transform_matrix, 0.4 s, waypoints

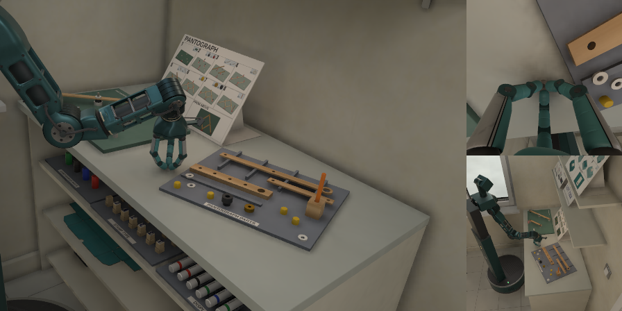R 345 -342 797, 0 0 -100, -97 -25 0, 7, tips 0 -13 151, 10 6 151, -10 6 151. Base. Camera -748 -718 1393, 89 16 -43, 23 -97 12
matrix: 0.250 -0.968 0.000 0.345 -0.968 -0.250 -0.001 -0.342 0.001 0.000 -1.000 0.797; gripper: 0.007; thumb: 0.000 -0.013 0.151; index: 0.010 0.006 0.151; middle: -0.010 0.006 0.151
base: 0.000 0.000 0.000

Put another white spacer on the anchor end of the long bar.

matrix: 0.242 -0.970 0.000 0.367 -0.970 -0.242 -0.001 -0.306 0.001 0.001 -1.000 0.837; gripper: 0.000; thumb: 0.000 -0.010 0.150; index: 0.005 0.004 0.149; middle: -0.006 0.004 0.149
